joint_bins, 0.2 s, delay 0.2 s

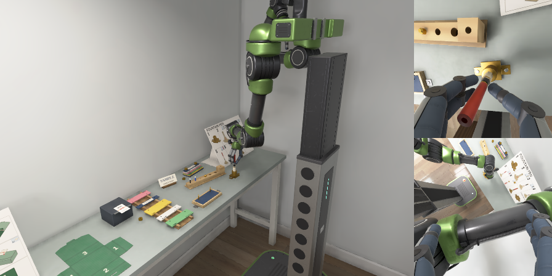R joints 17 81 134 -12 109 0, 246 -234 1629, 10 8 -99, 89 -45 5, 126, tips 0 -75 146, 12 74 147, -12 74 147. L joints -39 11 76 23 -76 114, 428 -72 921, 5 25 -97, -20 -95 -25, 14, tips 0 16 146, 12 -16 147, -12 -15 146. Torso joints 832. Base. Camera -557 1335 1723, 61 -71 -35, -76 -65 -3

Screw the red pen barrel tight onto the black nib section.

128 128 128 128 128 128 255 128 128 128 128 128 128 128 128 128 127 128 129 102 138 193 29 128 128 128 128 128 128 128 128 128 128 128 128 128
